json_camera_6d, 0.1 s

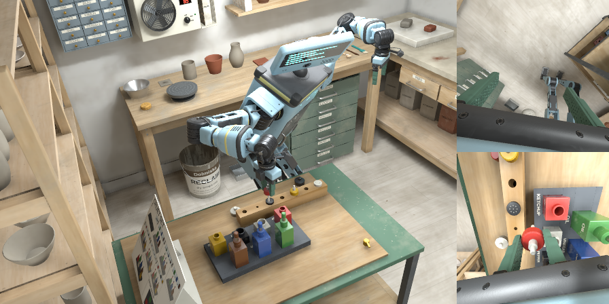R 155 148 1587, 10 81 58, 59 43 -69, 35. L 757 -375 2047, 10 81 58, -60 52 -62, 110. Base. Camera 1238, -10 -81 -58
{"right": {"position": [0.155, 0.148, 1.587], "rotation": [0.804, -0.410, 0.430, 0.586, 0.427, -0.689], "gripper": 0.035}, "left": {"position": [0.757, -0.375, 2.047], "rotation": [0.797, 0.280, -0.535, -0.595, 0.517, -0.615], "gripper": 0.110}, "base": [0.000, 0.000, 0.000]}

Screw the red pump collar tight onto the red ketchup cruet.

{"right": {"position": [0.173, 0.148, 1.570], "rotation": [0.511, -0.542, 0.667, 0.854, 0.233, -0.466], "gripper": 0.000}, "left": {"position": [0.756, -0.375, 2.047], "rotation": [0.797, 0.280, -0.535, -0.595, 0.517, -0.615], "gripper": 0.110}, "base": [0.000, 0.000, 0.000]}
